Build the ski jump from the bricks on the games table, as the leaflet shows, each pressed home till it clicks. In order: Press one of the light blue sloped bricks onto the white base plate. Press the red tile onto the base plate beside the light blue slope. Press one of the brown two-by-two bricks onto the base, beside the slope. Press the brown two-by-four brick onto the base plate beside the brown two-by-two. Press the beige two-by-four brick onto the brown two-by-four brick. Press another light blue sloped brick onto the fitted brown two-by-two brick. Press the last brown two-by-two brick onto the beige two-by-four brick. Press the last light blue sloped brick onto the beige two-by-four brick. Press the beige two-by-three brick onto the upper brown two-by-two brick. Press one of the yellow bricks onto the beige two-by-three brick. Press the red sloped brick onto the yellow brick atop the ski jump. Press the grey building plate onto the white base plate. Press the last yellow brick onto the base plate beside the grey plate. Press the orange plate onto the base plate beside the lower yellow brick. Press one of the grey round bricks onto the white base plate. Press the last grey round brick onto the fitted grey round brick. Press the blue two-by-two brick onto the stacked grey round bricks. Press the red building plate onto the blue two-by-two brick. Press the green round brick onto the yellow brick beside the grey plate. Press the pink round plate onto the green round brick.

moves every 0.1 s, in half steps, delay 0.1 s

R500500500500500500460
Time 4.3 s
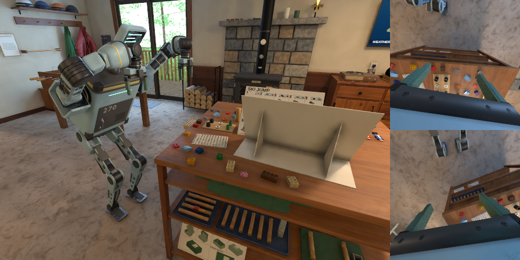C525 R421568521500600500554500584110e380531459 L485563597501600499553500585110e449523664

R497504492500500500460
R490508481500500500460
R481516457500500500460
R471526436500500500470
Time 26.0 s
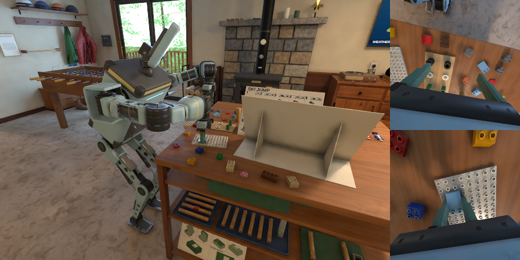C525 R511631495500600500524501597031e463571435 L524600574500600500541500591110e513560648

hold
hold
R500512500
R500504500500500500519
R500502500
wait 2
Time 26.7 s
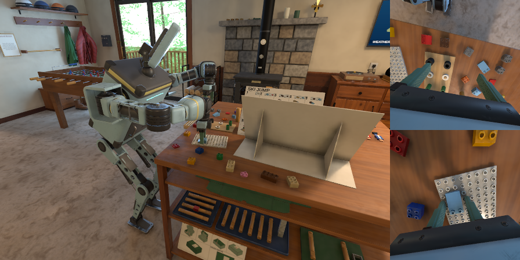C525 R511631495500600500524500597050e464571435 L524600574500600500541500591110e513560648

R500500500 L502500502500500500460
R500488500e498486498 L510504509500500500460
R498470498500502500500 L523510519500498500460
R489448487500518500500 L540518536500496500500
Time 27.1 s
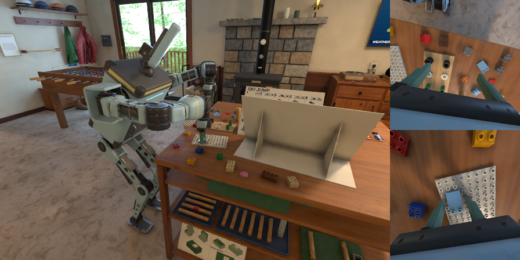C525 R510628495500600500524501597050e463568435 L526601576500600500540500591110e512561649

R477436475502538500500 L555526549500496500500
R461440454502552500500 L567530560500496500460
R446452435500560502500 L570532564500494500468
R436464424500562502500 L574532566500494500500
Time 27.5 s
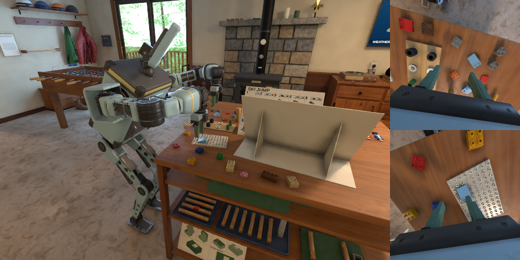C525 R504617488500600500552500586050e458563429 L538606587499600500538500593060e508564654

R434470422500562500500e422478435 L574532566500494498500
R434472422500564500500e413476437 L574534566500494498500
R434474422500564502500 L572536564500494500500e496504508
R432474422500562502500 L569542558500494500500
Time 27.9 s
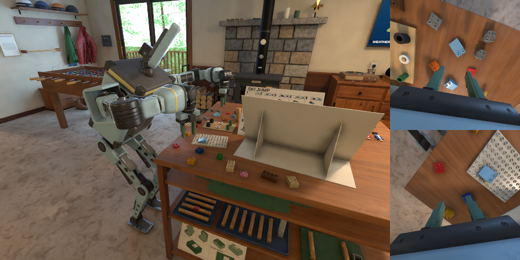C525 R490610471501600500585499552050e441558415 L554614601499600500533500594050e504568658

R434474422500562502500 L559546549500496498500
R434476422500562502500 L540552534500496498500
R436474424500562500500 L523548519
R438476426500560500500 L510540509
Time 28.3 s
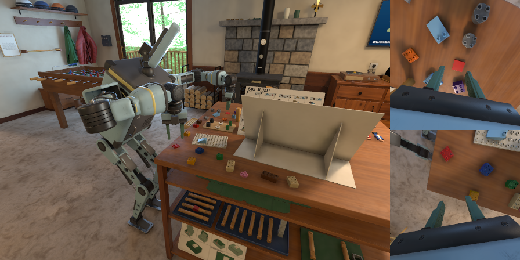C525 R475605454500600500600500508050e420557405 L565624611499600500530501595050e504570658

R446478435500552502500 L504526500
R459484452500538502500 L502514498
R474490468500524500500
R489496485498512500500 L500500500
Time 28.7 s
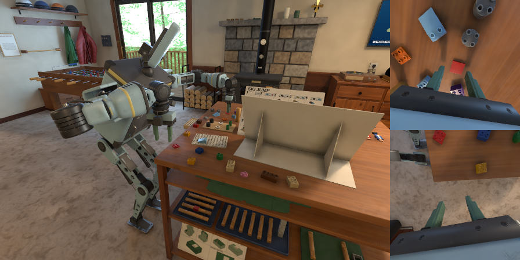C525 R464600441501600501596499472050e400559400 L566629612500600500530500595050e505571658

R496498496
R500500500500500502500
hold
hold
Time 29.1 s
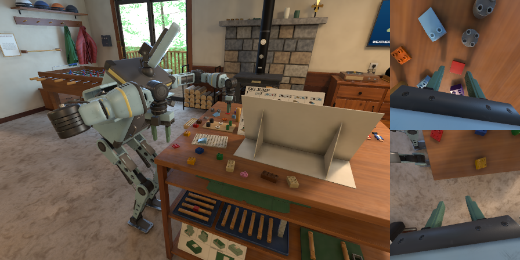C525 R463600441500600500595500470050e400559400 L566629612500600500530500595050e505571658

hold
L498502502
L498506506500504500500
L498508508500506500500
L498508508500506500500
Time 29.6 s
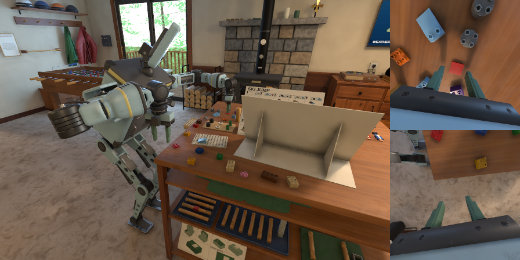C525 R463600441500600500595500470050e400559400 L565630613500600500532500595050e504571659

L498510504
L500512500500502500500
L500512500
L500512500
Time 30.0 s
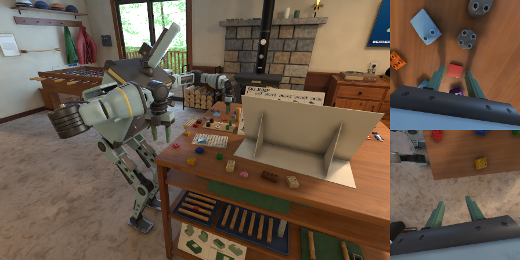C525 R463600441500600500595500470050e400559400 L565632613500600500534500594050e504572659

L500512500
L500512500
L500512500
L500500500
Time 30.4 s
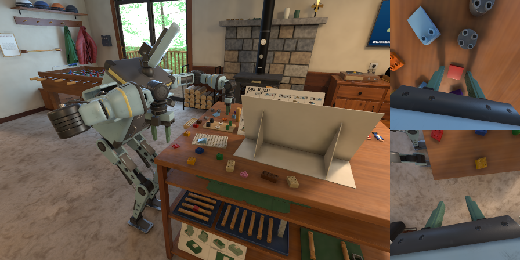C525 R463600441500600500595500470050e400559400 L565633613500600500534500594050e504572659

hold
hold
hold
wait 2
L500496500
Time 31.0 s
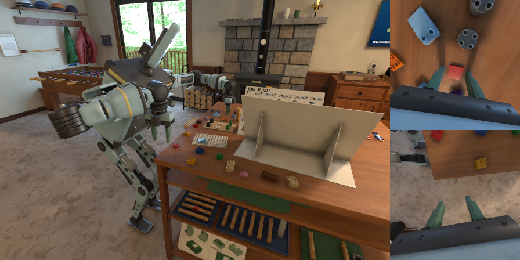C525 R463600441500600500595500470050e400559400 L565633613500600500534500594050e504572659

L500494500500500500460
L500496500500500500460
L500498500500500500460
L500500500500500500469
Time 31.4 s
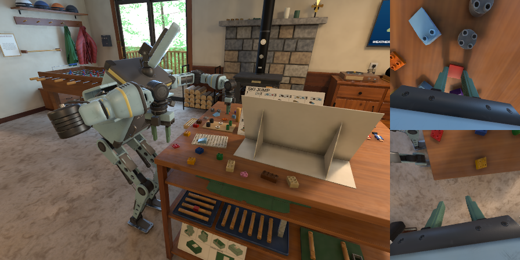C525 R463600441500600500595500470050e400559400 L565633613500600500534500594031e504572659

hold
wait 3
L500484500
L500464498
L495442490
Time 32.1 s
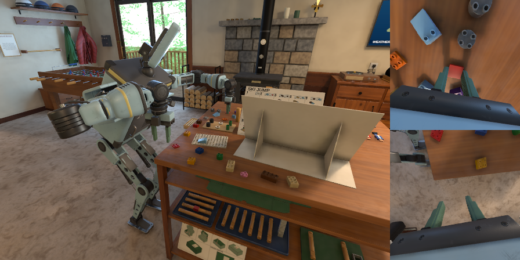C525 R464600441500600500595500470050e400559400 L565629613500600500534500594031e504571659

L485428475502498500500
L471434450
L458450425500498500500
L451474413500498500500
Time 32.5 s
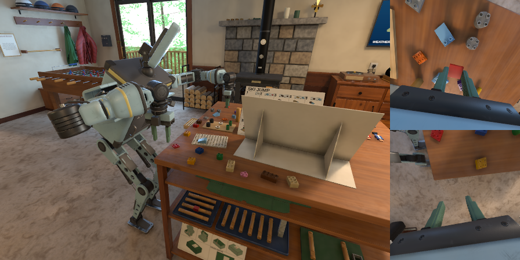C525 R463600441500600500595500470050e400559400 L560617605500600501533499594031e505569658

L449490409500496500500e528488472
L447498409e530488466
L447500407e534492458
L447500407498498502500e537494452
